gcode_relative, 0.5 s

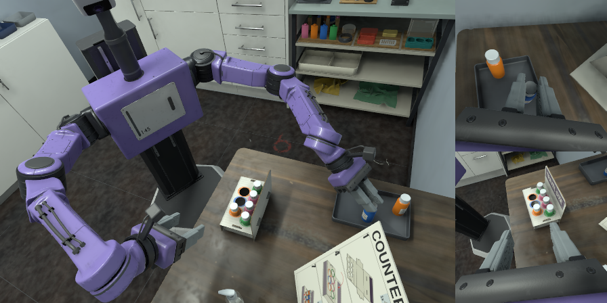R 590 -128 207, -31 70 -64, 91 41 0, 60. L 782 289 87, 78 10 -62, 13 -99 0, 21. Base. Camera 943 -143 777, -61 28 -74, 57 81 -17

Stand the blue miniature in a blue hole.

T2 G91 G1 X-0.7 Y-1.0 Z49.7 A0.0 B0.0 C0.0 S0.0
